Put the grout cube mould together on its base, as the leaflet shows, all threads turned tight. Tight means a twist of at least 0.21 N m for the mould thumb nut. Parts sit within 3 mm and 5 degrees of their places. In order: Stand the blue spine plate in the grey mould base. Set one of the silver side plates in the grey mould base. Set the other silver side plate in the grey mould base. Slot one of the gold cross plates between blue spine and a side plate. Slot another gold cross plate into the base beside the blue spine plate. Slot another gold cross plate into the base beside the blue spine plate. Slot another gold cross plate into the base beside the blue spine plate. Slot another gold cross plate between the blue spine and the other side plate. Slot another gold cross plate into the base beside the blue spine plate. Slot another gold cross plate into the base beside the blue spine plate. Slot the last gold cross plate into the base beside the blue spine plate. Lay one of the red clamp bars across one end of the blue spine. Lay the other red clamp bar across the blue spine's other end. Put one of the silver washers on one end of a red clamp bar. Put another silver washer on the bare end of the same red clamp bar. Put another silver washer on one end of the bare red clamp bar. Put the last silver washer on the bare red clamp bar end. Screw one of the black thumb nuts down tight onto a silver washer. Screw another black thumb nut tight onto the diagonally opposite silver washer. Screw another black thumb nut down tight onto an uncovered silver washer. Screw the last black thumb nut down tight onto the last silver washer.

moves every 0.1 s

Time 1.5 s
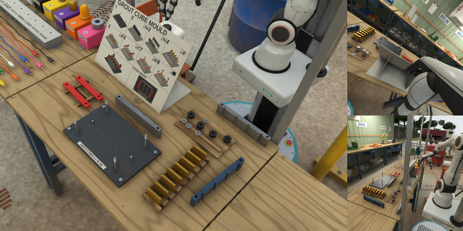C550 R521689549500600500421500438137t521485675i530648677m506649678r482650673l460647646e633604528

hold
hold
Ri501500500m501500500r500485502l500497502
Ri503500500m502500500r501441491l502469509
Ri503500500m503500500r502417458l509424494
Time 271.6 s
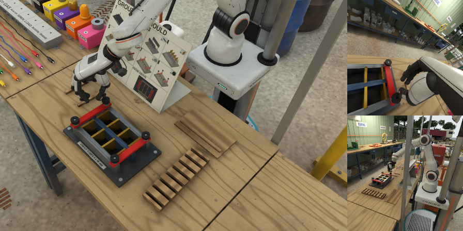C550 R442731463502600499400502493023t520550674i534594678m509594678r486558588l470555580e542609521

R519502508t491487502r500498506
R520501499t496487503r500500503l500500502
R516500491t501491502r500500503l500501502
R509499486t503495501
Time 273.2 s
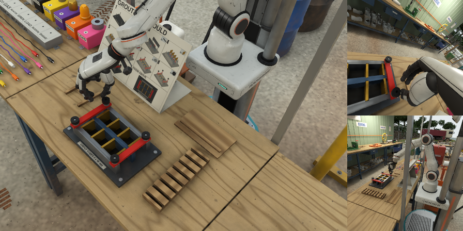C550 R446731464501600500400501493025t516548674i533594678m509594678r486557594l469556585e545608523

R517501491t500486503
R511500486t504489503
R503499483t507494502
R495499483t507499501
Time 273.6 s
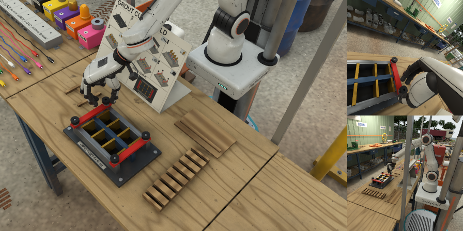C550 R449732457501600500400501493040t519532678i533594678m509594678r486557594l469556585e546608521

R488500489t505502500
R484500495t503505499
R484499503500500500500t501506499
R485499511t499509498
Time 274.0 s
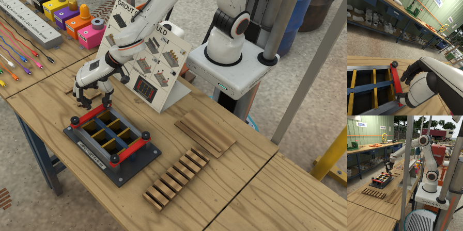C550 R443732455502600501400502493039t527534678i533594678m509594678r486557594l469556585e542611518

R490499518t496510498
R497499522t492508498
R506500522t489506499
R514501519t486497500
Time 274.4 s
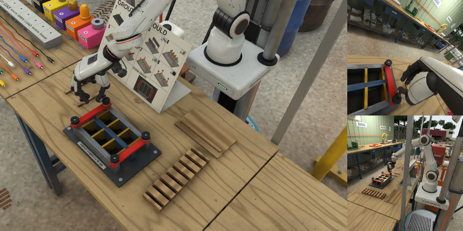C550 R441731461502600500400501494022t528551674i533594678m509594678r486557594l469556585e542610521

R520502510t487490502
R521502501t491485503
R518501491t497485503
R512501485t501489502
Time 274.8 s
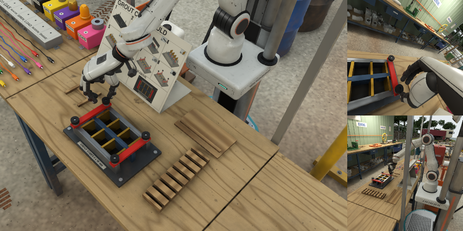C550 R449732462501600500400501493035t513538676i533594678m509594678r486557594l469556585e546608523

R503500483t504493502
R495500484t506498501
R489500489t506501500
R484499494t507505500
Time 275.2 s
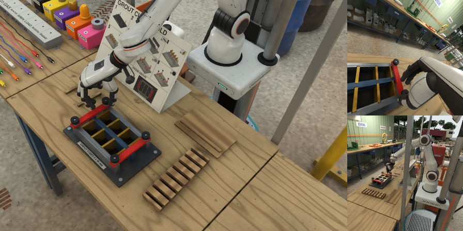C550 R447732455502600501400502493044t520528678i533594678m509594678r486557594l469556585e544610519

R483499503t505509499
R484499511t502512499
R490499518t497513498
R497499521t493511498
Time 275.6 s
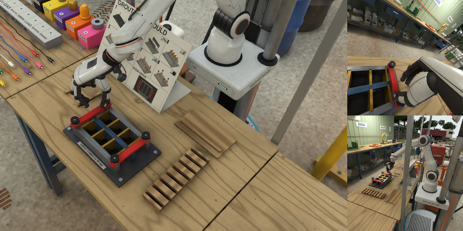C550 R442732457502600500400502493037t536536677i533594678m509594678r486557594l469556585e541611519

R505500522t490511498
R512500521
R519501512t484494501
R521502502t486487503
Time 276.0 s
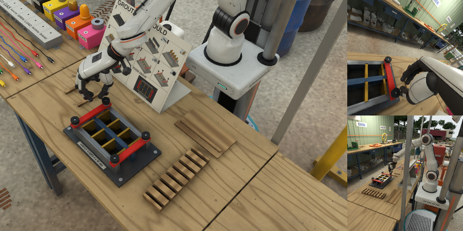C550 R445731464501600500400501494018t519555673i533594678m509594678r486557594l469556585e545609523

R518502492t490482504
R513502485t497483503
R504501482t503488502
R496500482t506494501
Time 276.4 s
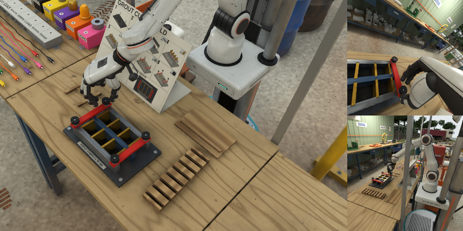C550 R449732458501600501400502493040t511532677i533594678m509594678r486557594l469556585e546609521

R488499487t509499501
R483499494t510504500
R481499503t508509500
R482499512t504513499
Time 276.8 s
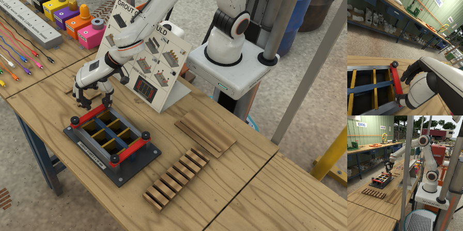C550 R443732455502600501400502493043t526530678i533594678m509594678r486557594l469556585e541611518

R489499519t499515498
R497500523t493512498
R506500524t491509498
R515500519t488499500
